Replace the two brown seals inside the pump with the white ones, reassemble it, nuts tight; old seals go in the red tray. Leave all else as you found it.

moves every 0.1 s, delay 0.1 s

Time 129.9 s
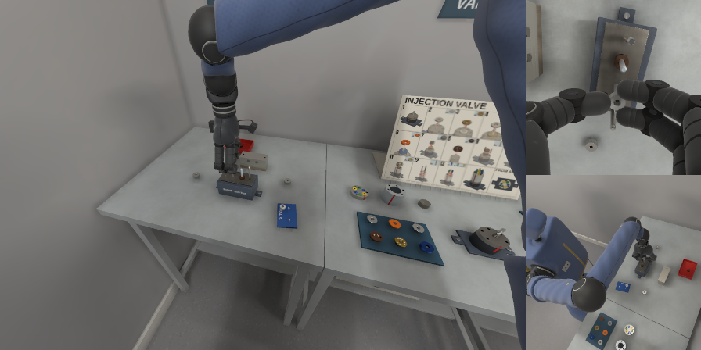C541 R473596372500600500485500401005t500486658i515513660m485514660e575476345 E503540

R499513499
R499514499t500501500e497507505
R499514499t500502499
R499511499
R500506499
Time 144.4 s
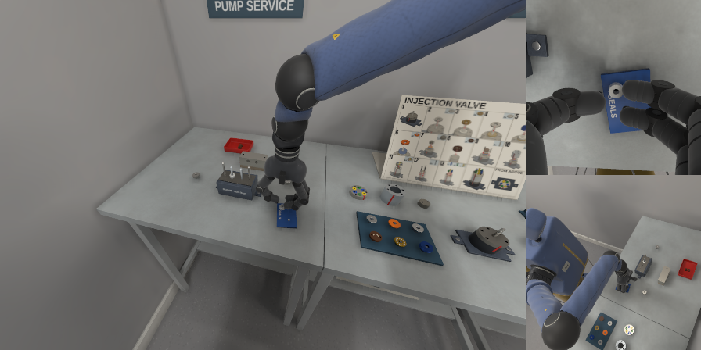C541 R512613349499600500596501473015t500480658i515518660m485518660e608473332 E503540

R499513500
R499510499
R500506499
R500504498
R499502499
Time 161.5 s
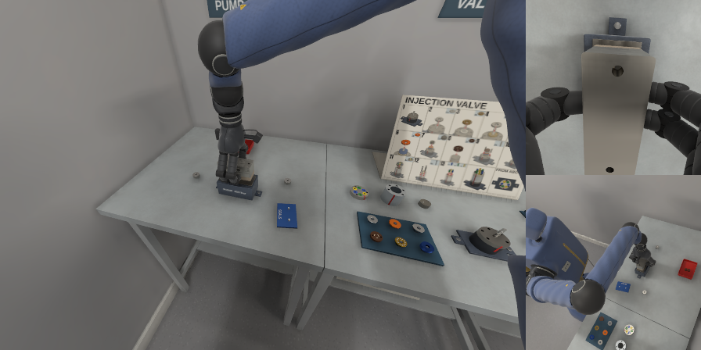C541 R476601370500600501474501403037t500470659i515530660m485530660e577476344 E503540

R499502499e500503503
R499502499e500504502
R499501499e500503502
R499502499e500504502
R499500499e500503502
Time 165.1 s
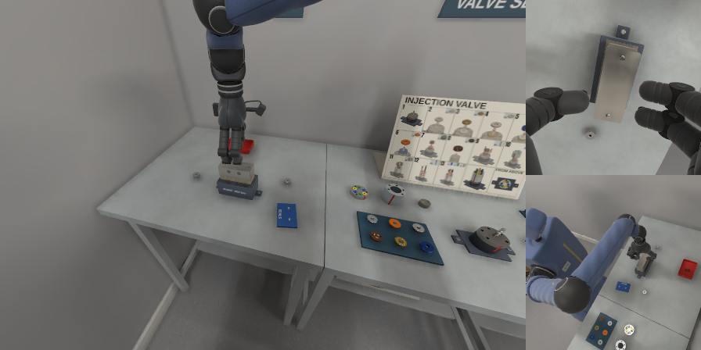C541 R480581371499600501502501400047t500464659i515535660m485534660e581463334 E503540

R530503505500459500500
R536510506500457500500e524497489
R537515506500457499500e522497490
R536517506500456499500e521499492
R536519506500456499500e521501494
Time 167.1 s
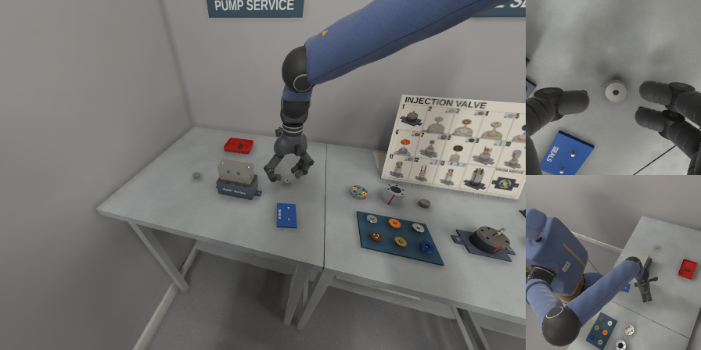C541 R519612378500600500592501540047t500464659i515534660m485534660e604471332 E503540

R499518499t500502500i500498499m500498499e509527517
R500515500t500511496i500490497m500490497e507523514
R499508499t500504500i500495500m500495500e503512507
Ri500496501m500496501e500505503
Ri500498502m500498502
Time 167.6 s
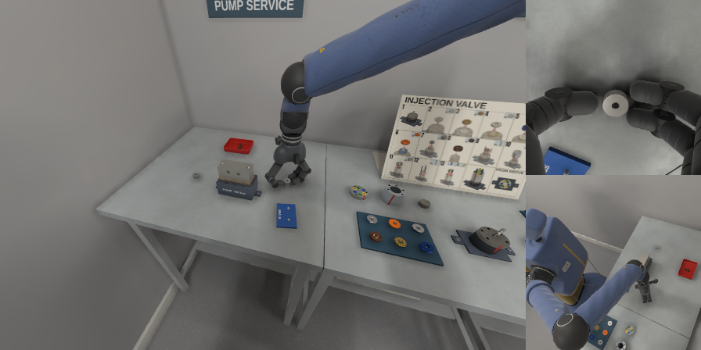C541 R519619378500600500592501540027t500474657i515524659m485524659e607479337 E503540

Rt500501499i500498499m500498499
R500499500t500501500i500497500m500497500
Rt500504500i500495500m500495500
Rt500504501
Rt500504500i500495500m500496500
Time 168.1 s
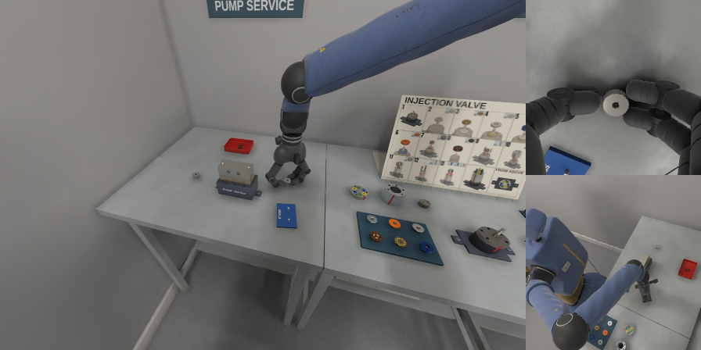C541 R520619378499600500592501540020t500477659i515520660m485520660e607479337 E503540

Rt500504500m500497500
Rt500502498i500497498m500497498
Rt500509495i500493496m500492496
Rt500514491i500488493m500488493
hold
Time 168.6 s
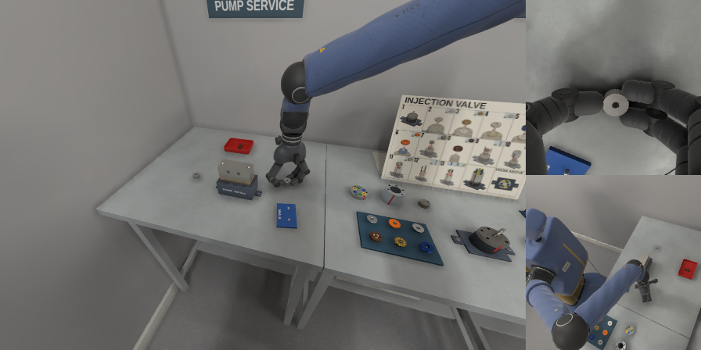C541 R520619378499600500592501540013t500481657i515517659m485516659e607479337 E503540

Rt500513494i500488495m500489496
Rt500512495
Rt500511495m500490496
Rt500510496i500490496m500491496
R499498499t500507497i500492497m500493497
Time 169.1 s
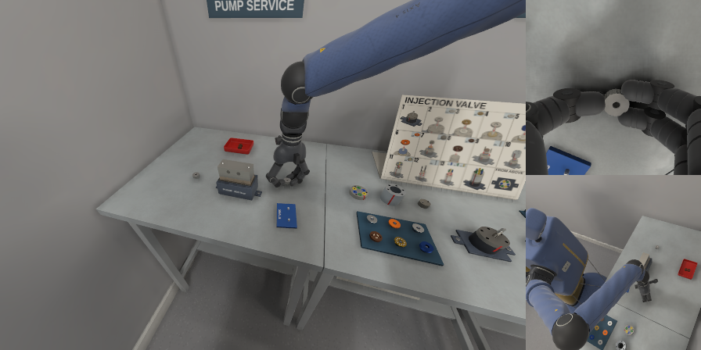C541 R520619378499600500592501540012t500481657i515517660m485516659e607479337 E503540

R499494499500499499500t500506497i500493497m500494497
R498488499500498499500t500505497i500494497m500495498
R496478498500495500500t500505498m500496498
R493469496500491500500t500504498i500495497
R484462493500484500500i500495498m500497498
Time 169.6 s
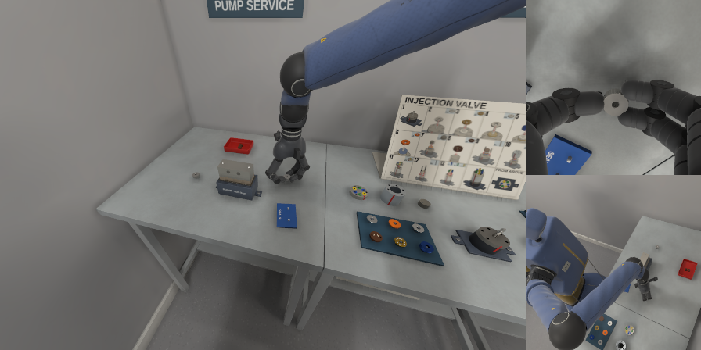C541 R519613378500600500589500545014t500480658i515517660m485516660e606476335 E503540

R474459491500478500500t500505498e481474487
R465461488500472500500m500496498e473473488
R460464486500467499500e469474490
R458469484499466499500e467478492
R458473484499468500500e468480492
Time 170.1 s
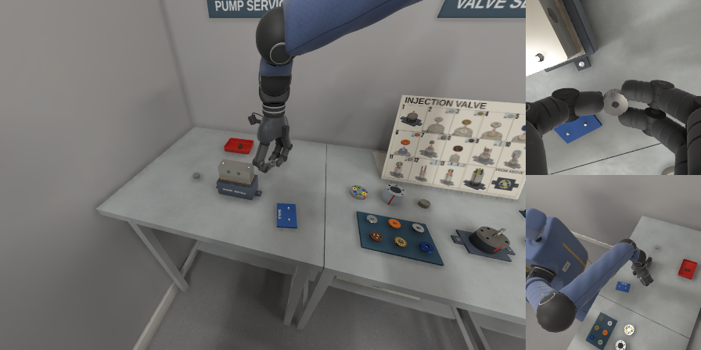C541 R501592372501600500553500585014t500480658i515517660m485516659e592460327 E503540

R463480486500474500500
R470487489500479501500
R479497492499486501500
R487504495500492500500
R494504498500496500500
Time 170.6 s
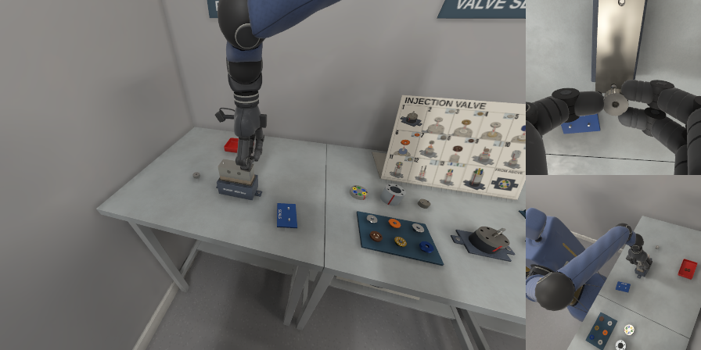C541 R488587367500600500522500597014t500480658i515517660m485516659e582455325 E503540

hold
hold
R499499498
hold
hold
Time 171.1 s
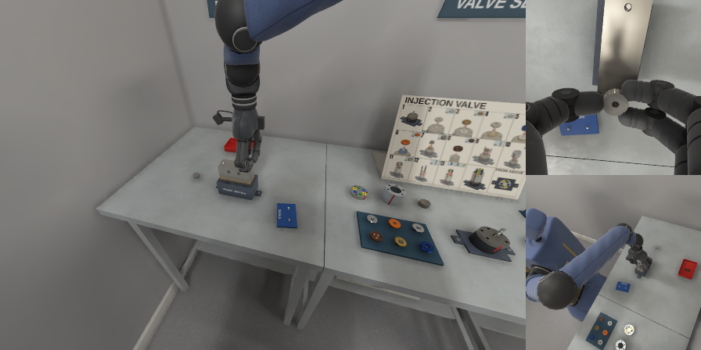C541 R487588367500600500520500598014t500480658i515517660m485516659e581455326 E503540

R499500500500493500500
R499501500500486500500
R499502500500485500500
R500503499501488500500
R500503499501493500500
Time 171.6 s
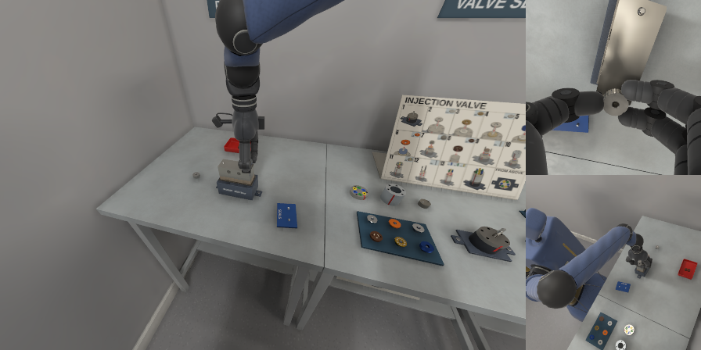C541 R487589367500600500503500600014t500480658i515517660m485516659e580455326 E503540

R499502499500498500500
R498501499500504500500
R498500499500510500500
R498499499500519500500e502504504
R498499499500529500500
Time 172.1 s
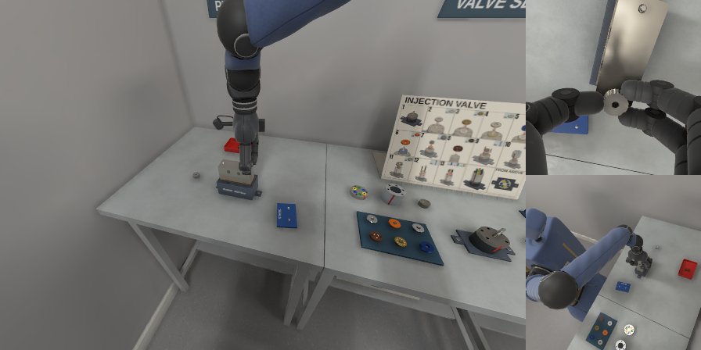C541 R487590367500600500513500599014t500480658i515517660m485516660e580456327 E503540

R498499499500540500500
R498499499500547500500
R498499500500551500500e506513511
R498499500500551500500
R498499500500551500500
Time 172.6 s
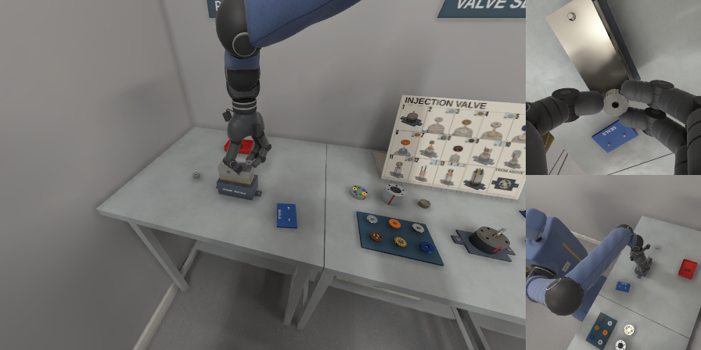C541 R487590367500600500583500556014t500480658i515517660m485516660e584462332 E503540

R499499500500551500500
R499499500500551500500e505513509
R499499500500550500500
R499499500500549500500
R499499500500549500500e504513509
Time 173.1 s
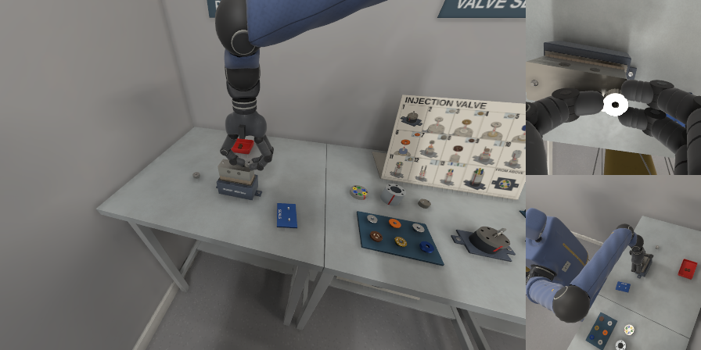C541 R487590368499600500595501468014t500480658i515517660m485516660e588469337 E503540

R499499499499549500500
R499499499499549500500
R500499499500549500500m500497499e504512508
R500499499500549499500
R500499499500549499500
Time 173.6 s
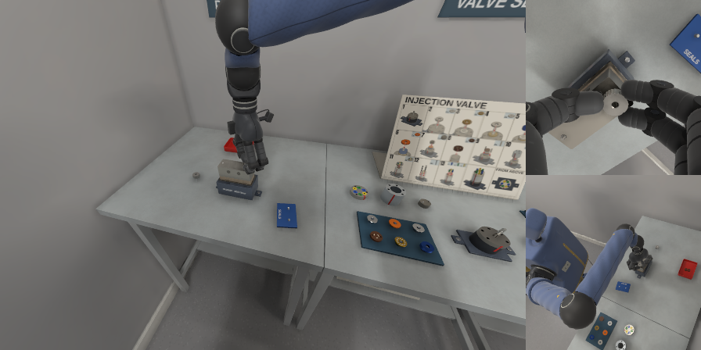C541 R487590368500600500534500406014t500479659i515517660m485516660e590475340 E503540

R500499499500549500500e504512507
R500499499500549500500
R500499498500549500500
R499499498500549500500e503511506
R499499498500549500500
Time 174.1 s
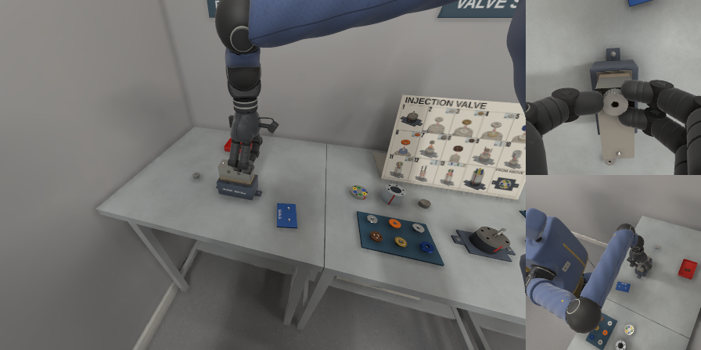C541 R487590368499600500447500415014t500480659i515516660m485516660e592480344 E503540

R499499498500548500500
R499499498500548500500e503510506
R499499498500549500500
R499499498500548500500e501506503
R499499498500547500500e498493496
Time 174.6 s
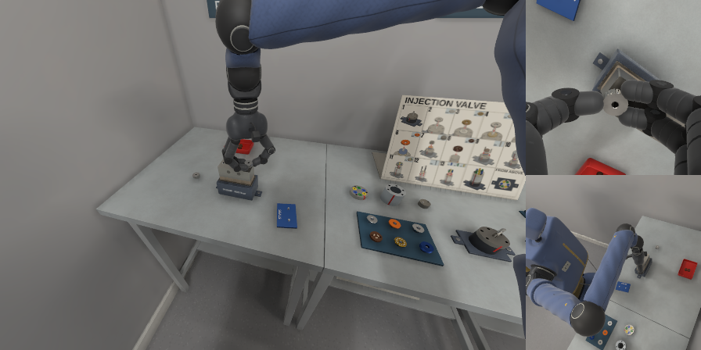C541 R487590367499600500401499488014t500480658i515516660m485516660e593485346 E503540

R498499498500546499500e497492496
R498498498500546500500
R498498498500548500500t500504497i500497498e503510505
R498498498500548500500
R498497498500547500500t500504498e500501501
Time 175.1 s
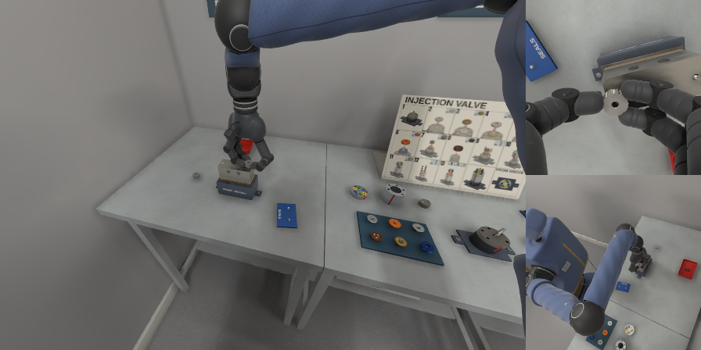C541 R487590367500600500427500568015t500479658i515516660m485516660e592485346 E503540

R498497498500545500500e499490494
R498497498500532500500t500505497i500496498
R498497499500514500500
Rm500495497
Rt500505498
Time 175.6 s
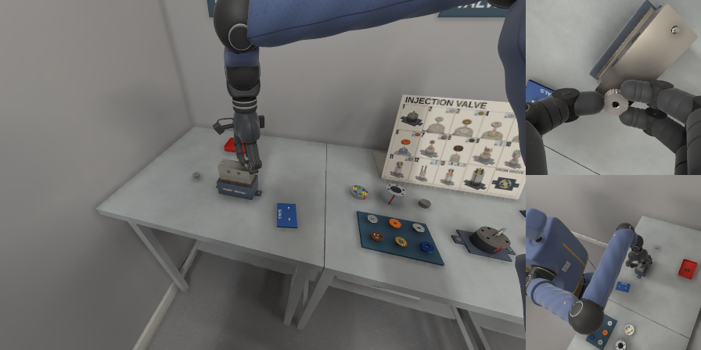C541 R487590367500600500465500594014t500479658i515516660m485517660e592483345 E503540

R499498499t500504498i500497498
R499498499501499500500t500502499i500499499m500498499e500495497
R499498499501497500500t500499500i500501500m500501500e498489494
R499498499500491500500t500498500i500502500m500502500e496483490
R499498499500482500500t500497500i500503500m500503500
R500498499500470500500t500496500i500504500m500504500e499490493
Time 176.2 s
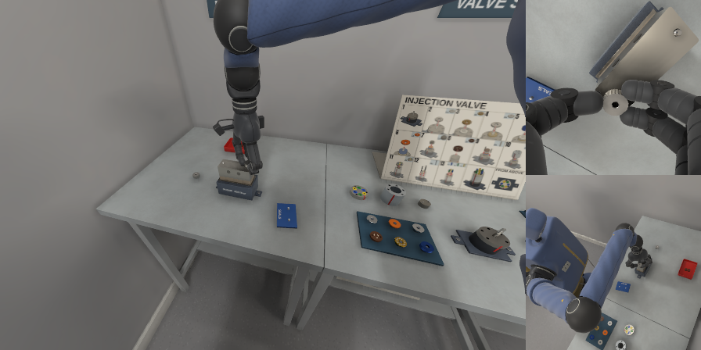C541 R487590367500600500459500591017t500478659i515517660m485518661e591478342 E503540

R501499499500459500500i500504500m500504500
R500499499500453500500t500498500i500504500m500504500e498490493
R499499500500451500500m500502500
R499499500500451500500t500501500
R500499500500453500500e497491494
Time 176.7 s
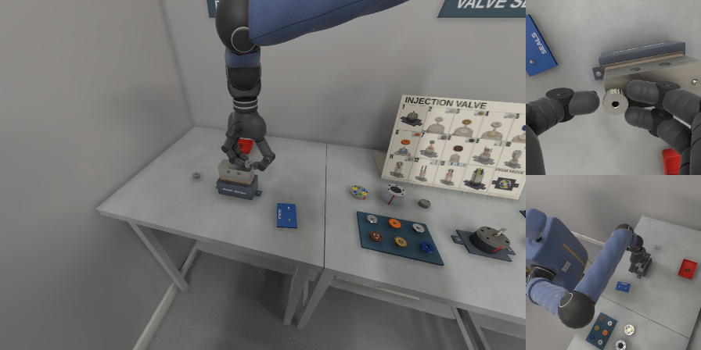C541 R487590367500600500405500532026t500474658i515523660m485524661e589472338 E503540

R500499500500455500500
R499499500501455500500m500500499e498497498
R498500500501454500500
R498499500500452500500
R498499499500451499500
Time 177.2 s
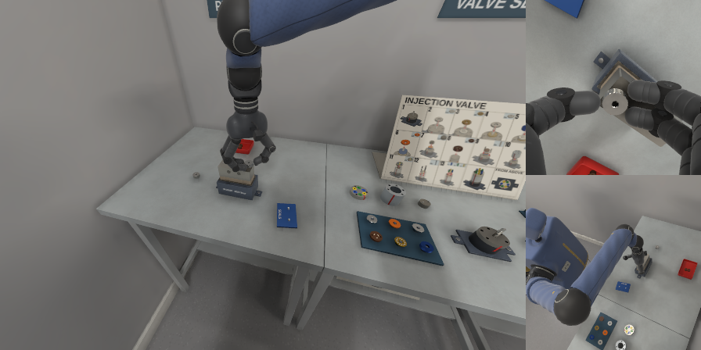C541 R487590368499600500414499449025t500475658i515523660m485523660e588468336 E503540

R498499499501451499500e493489493
R498499500500451500500
R499498500500451500500e495489492
R498499500500451500500
R498499499500451500500e493489491
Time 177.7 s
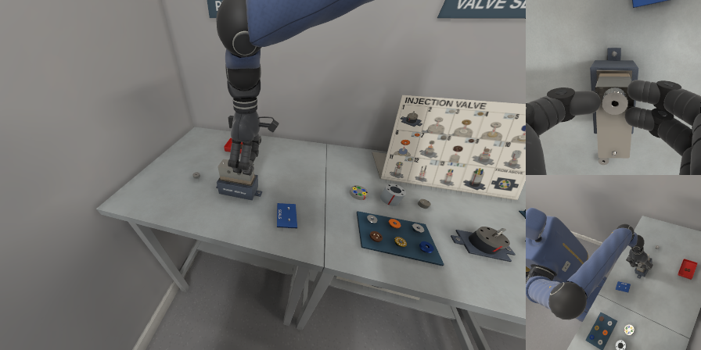C541 R487590368500600500478500402025t500475658i515523660m485524660e585463332 E503540

R498499498500451500500
R498498498501451500500e492488490
R498499499501450500500
R499499499500449500500e491488491
R499499498500449500500
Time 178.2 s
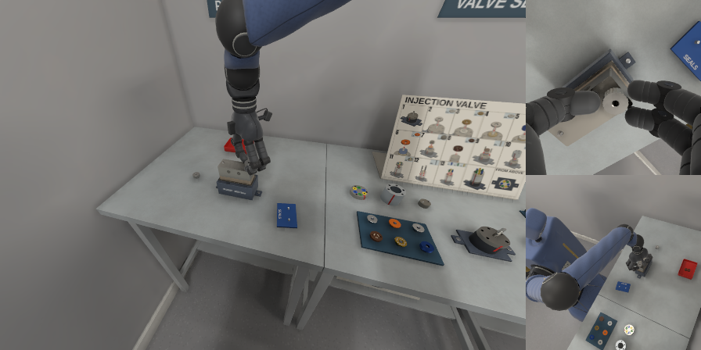C541 R486590368500600500571500429025t500475658i515523660m485524660e579455326 E503540

R498499498500449500500
R499499498500449500500e490489490
R499499499500448500500
R499498498501448500500
R499499498500449500500e489489488
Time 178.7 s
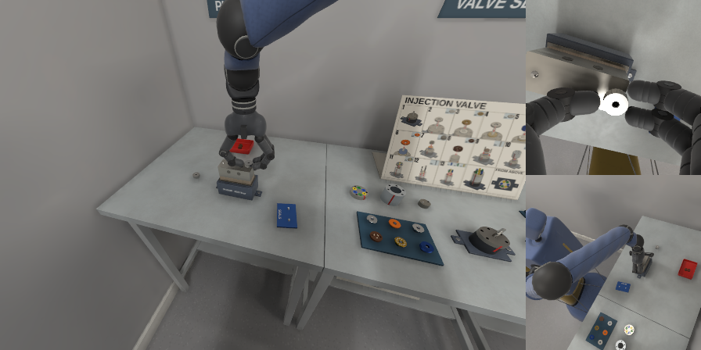C541 R486590367500600500599500517025t500475658i515523660m485524660e574449320 E503540

R500499498500449500500
R499499498500449500500
R499499499500449500500e487489489
R500499499500449500500
R500498499500450500500
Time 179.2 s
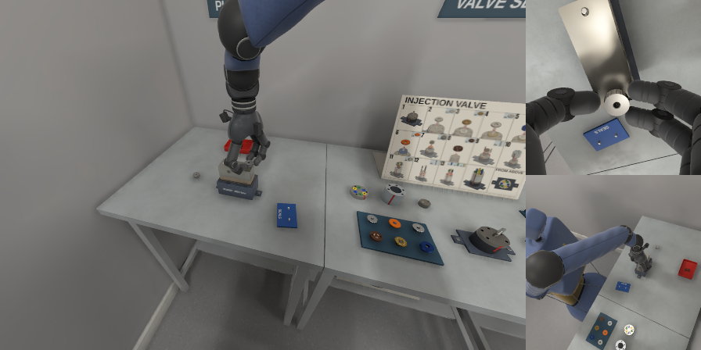C541 R487590367500600500545500589025t500475658i515523660m485524660e567442313 E503540

R500499498500466500500
R500499499501486500500
hold
R499499499500500500500
Rt500502500i500498500m500498500
